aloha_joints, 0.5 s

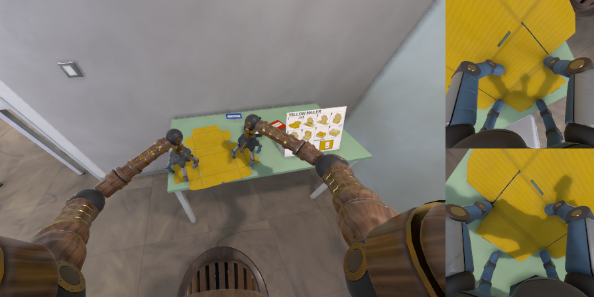R joints 38 60 -85 81 60 -89 28, 747 -204 20, 0 1 -100, 98 22 0, 157, tips 0 -88 179, 81 0 179, 0 89 179, -90 0 179. L joints 49 52 -88 99 52 -97 60, 655 203 20, 1 1 -100, -97 -22 -1, 132, tips 0 79 180, 57 0 177, 0 -73 179, -73 0 180. Torso joints 375. Base. Camera 114 -5 817, 66 -4 -75, -6 -100 0
[0.853, 0.904, -1.531, 1.726, 0.901, -1.697, 1.041, 0.67, 0.000, 0.079, 0.180, 0.057, 0.000, 0.177, 0.000, -0.073, 0.179, -0.073, 0.000, 0.180, 0.672, 1.043, -1.488, 1.407, 1.044, -1.553, 0.494, 0.81, 0.000, -0.088, 0.179, 0.081, 0.000, 0.179, 0.000, 0.089, 0.179, -0.090, 0.000, 0.179, 0.375, 0.000, 0.000, 0.000]

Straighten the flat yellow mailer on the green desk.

[0.830, 0.948, -1.521, 1.637, 0.946, -1.649, 0.844, 0.78, 0.000, 0.087, 0.180, 0.086, 0.000, 0.179, 0.000, -0.086, 0.178, -0.086, 0.000, 0.179, 0.707, 1.009, -1.515, 1.520, 1.000, -1.592, 0.711, 0.80, 0.000, -0.088, 0.179, 0.105, 0.000, 0.176, 0.000, 0.088, 0.179, -0.089, 0.000, 0.179, 0.373, 0.000, 0.000, 0.001]
